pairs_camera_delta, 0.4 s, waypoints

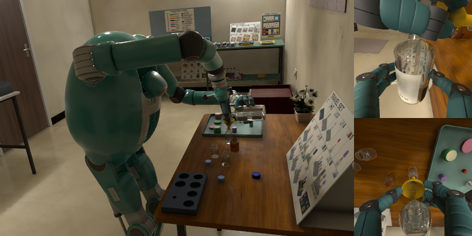R 219 1 1326, 28 90 33, 10 -37 92, 41, tips 0 -29 145, 12 27 146, -12 30 147. L 311 -22 1313, 14 33 -93, 7 94 35, 58, tips 0 39 145, 12 -37 147, -12 -37 147. Base. Camera 587, -8 -94 -34

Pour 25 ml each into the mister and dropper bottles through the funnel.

R: position x=+0 y=+0 z=+0 grip=-15 thumb thumb_x=+0 thumb_y=+9 thumb_z=-2 index index_x=+0 index_y=-6 index_z=-1 middle middle_x=+0 middle_y=-7 middle_z=-1 | L: position x=+0 y=+0 z=+0 grip=-14 thumb thumb_x=+0 thumb_y=-29 thumb_z=-7 index index_x=+0 index_y=+22 index_z=-4 middle middle_x=+0 middle_y=+24 middle_z=-5 | base forward=+0 left=+0 turn_left=+0.0
